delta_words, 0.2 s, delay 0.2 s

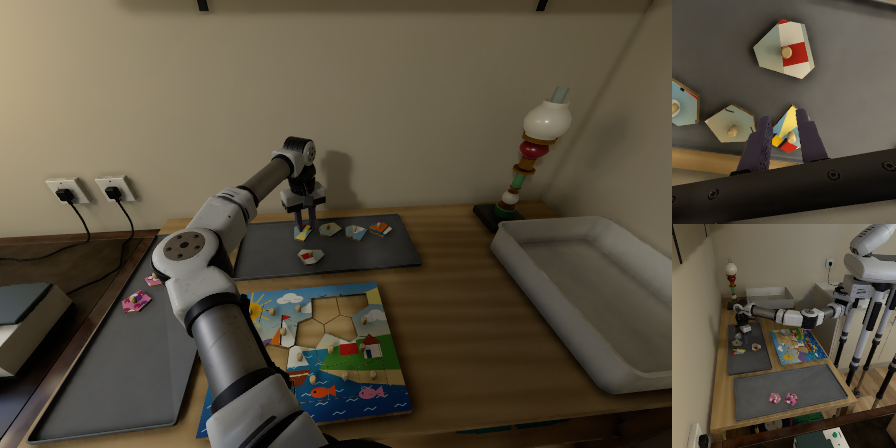R -87 488 608, 1 100 -1, -88 0 -48, 27. Base. Camera 560, 0 62 78, 100 0 0

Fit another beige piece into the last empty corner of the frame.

R left 23 down 9 away 44 tipaway 1
